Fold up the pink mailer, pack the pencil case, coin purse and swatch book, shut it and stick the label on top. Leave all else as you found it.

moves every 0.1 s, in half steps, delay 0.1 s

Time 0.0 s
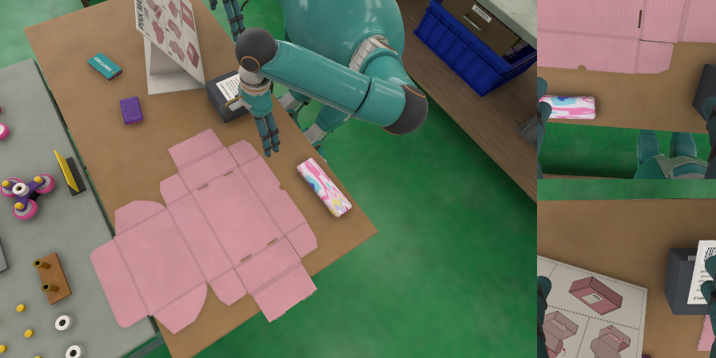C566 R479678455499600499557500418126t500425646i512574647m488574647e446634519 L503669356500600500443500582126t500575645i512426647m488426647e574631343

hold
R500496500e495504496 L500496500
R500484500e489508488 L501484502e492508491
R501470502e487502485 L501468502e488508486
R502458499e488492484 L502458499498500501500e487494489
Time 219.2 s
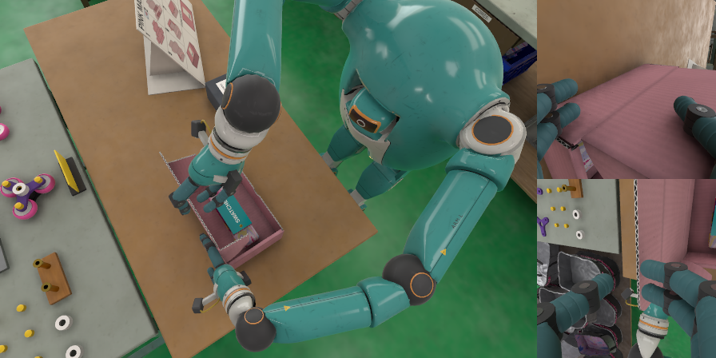C566 R479642296459586472571550549022t500480645i512519646m488520646e510593386 L480697286454559566477420555082t500550645i512451646m488451647e579661268

R501542502494500506500 L508502507
R501536502494498506500t500496501 L507500505
R498522501
R498508501499500503500
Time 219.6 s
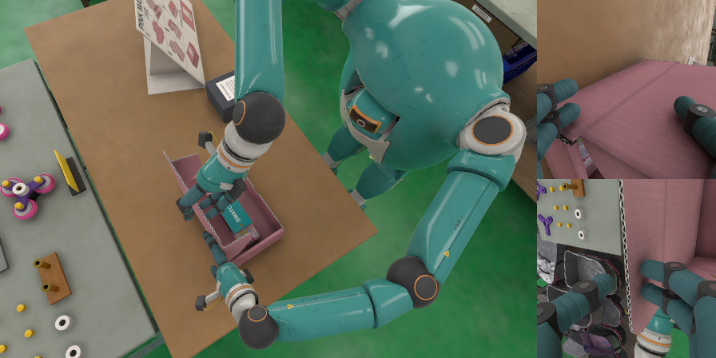C566 R479650296455583468568556547024t500479646i512520647m488520647e508593388 L482698287455559567477420555082t500550645i512451646m488451647e580662267

L501500502
Rt500505500i500495500
Ri500494500m500499500
Rt500505500i500499500
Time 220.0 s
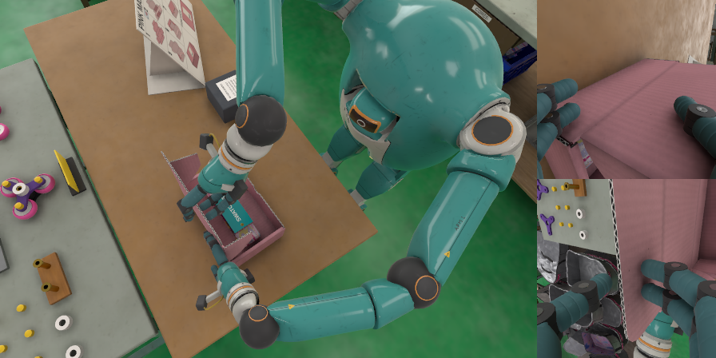C566 R479650296454583468568556547021t500481646i512519647m488520647e508593388 L482698287455559567477420555082t500550645i512451646m488451647e581662267

Rt500505500
Rt500505500i500501499
Rt500505500
Rt500505500
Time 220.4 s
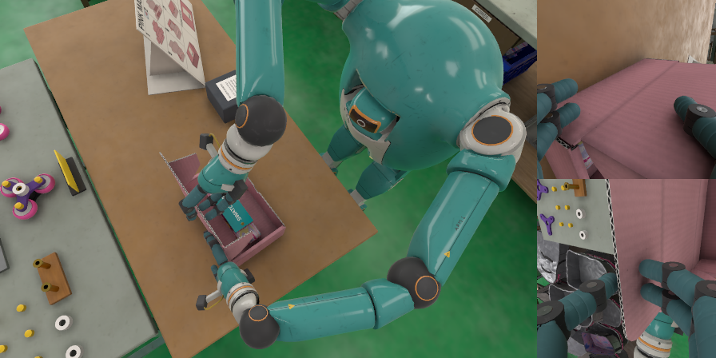C566 R479650296454583468568556547015t500487646i512519647m488520647e508593388 L482698287455559567477420555082t500550645i512451646m488451647e581662267

Rt500505500
Rt500505500
Rt500505498i500496499m500495499
hold
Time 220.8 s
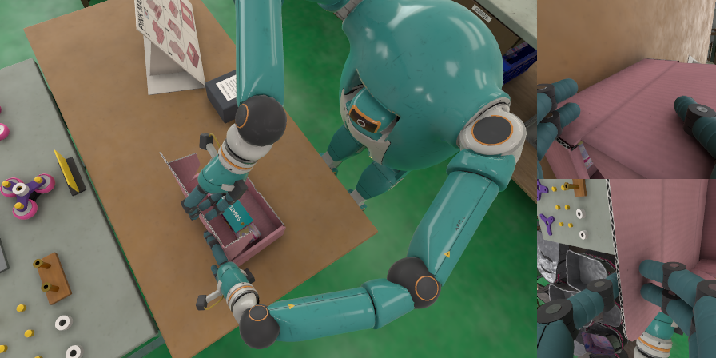C566 R479650296454583468568556547008t500494645i512519646m488519647e508593388 L482698287455559567478420555082t500550645i512451646m488451647e581662267

Rt500505497i500494498m500493498
Ri500494499m500493498
Rt500505498i500494499m500492498
R503500501t500506497i500493498
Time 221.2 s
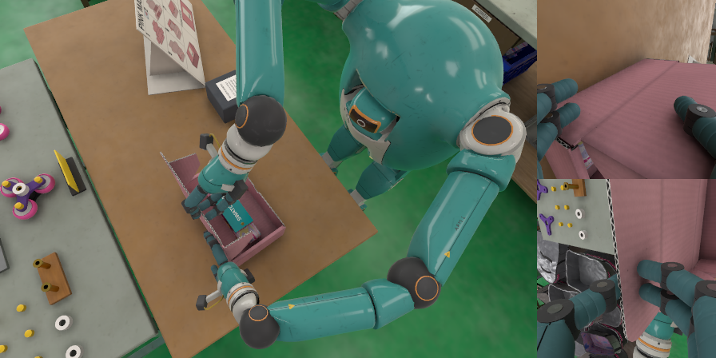C566 R479650296454583468568556547006t500494644i512517646m488518647e508593388 L482698287455559567477420555082t500550645i512451646m488451647e581662267

R515502510499500503500t500507497m500491498
R528504521498500504500t500508496i500493497m500491497
R535506526496500505500t500509496i500493498
R535506526497500506500
